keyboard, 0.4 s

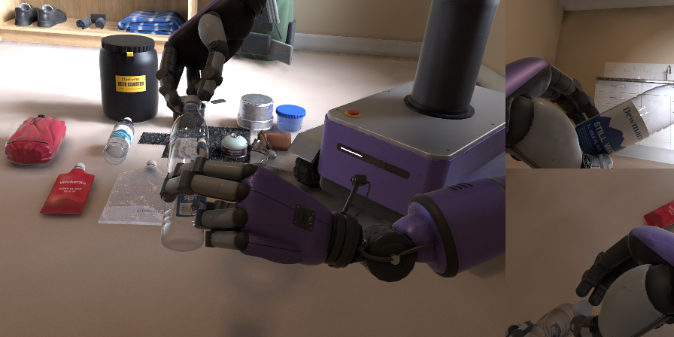R -95 323 931, 3 54 -84, -82 49 28, 32, tips 26 52 218, 42 110 220, 11 110 219, -17 70 106, -38 70 97. L -74 440 739, -87 29 40, 47 74 49, 61, tips 27 -39 217, 41 -126 219, 11 -126 218, -18 -76 98, -39 -73 89. Camera 755, 3 45 89, 100 -7 0

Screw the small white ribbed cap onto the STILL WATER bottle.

R> d2 f3 s4 x2 ring 0 1 6 little 0 -2 4 L> x15
